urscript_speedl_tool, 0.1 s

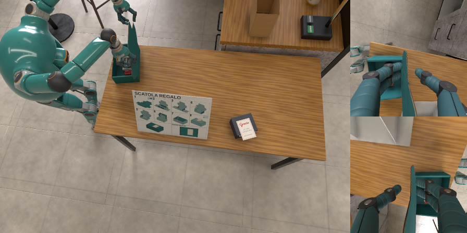R -347 1105 708, 16 99 -1, -99 16 -4, 29, tips 0 -24 145, 12 22 146, -12 23 146. L -362 1106 1006, 18 98 0, 98 -18 3, 27, tips 0 22 146, 12 -21 147, -12 -23 147. Base. Camera 1364, -8 94 33, 100 8 0

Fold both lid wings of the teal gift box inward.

speedl(in_tool([-0.008, 0.012, 0.092, 0.00, 0.00, 0.00]), a=5) # right
rq_move(211) # right
set_thumb([0.000, 0.012, 0.000]) # right
set_index([0.000, -0.010, 0.000]) # right
set_middle([0.000, -0.010, 0.000]) # right
speedl(in_tool([0.008, -0.010, 0.104, 0.00, 0.00, 0.00]), a=5) # left
rq_move(221) # left
set_thumb([0.000, -0.013, 0.000]) # left
set_index([0.000, 0.017, 0.000]) # left
set_middle([0.000, 0.015, 0.000]) # left
set_base([0.000, 0.000, 0.00])
